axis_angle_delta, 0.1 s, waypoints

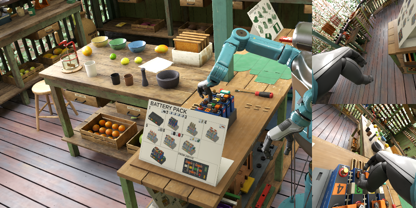R 550 -241 1043, 1 0 -100, 39 -92 1, 8, tips 17 31 107, 18 63 108, 6 44 72. L 449 431 1195, 0 0 -100, -100 -1 0, 43, tips 15 -18 125, 21 -76 126, 5 -76 126. Base. Camera 882 1382 2036, -4 -86 -51, -98 12 -12

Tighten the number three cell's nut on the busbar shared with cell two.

right position: 0.0 0.0 0.0; rotation: -0.92 0.38 0.12 0.1; gripper: 0.7; thumb: 0.0 0.1 0.0; index: 0.0 0.0 0.0; middle: 0.0 0.0 0.2
left position: 0.0 0.0 0.0; rotation: -0.02 0.37 -0.93 0.5; gripper: 4.3; thumb: 0.0 0.0 0.0; index: 0.0 0.0 0.0
base: 0.0 0.0 0.0
